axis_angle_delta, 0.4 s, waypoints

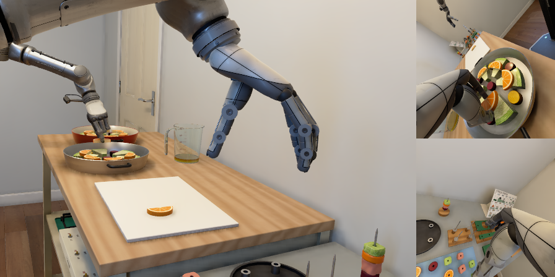R 502 -662 272, 0 0 -100, 71 -71 0, 104, tips 9 -10 133, 25 112 135, 7 113 135, -11 113 131. L 551 399 83, 26 1 -97, -2 100 0, 16, tips 15 -27 134, 17 -72 135, 7 -47 71, -11 -45 63. Base. Camera 187 -1065 385, 49 85 -19, 87 -49 7

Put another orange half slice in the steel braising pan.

right position: 0.0 0.0 0.0
left position: 0.1 -0.2 -0.1; gripper: 0.1; thumb: -0.1 -0.6 -0.2; index: 0.1 0.5 -0.1; middle: 0.0 0.0 0.0; ring: 0.0 0.0 0.1
base: 0.0 0.0 0.0
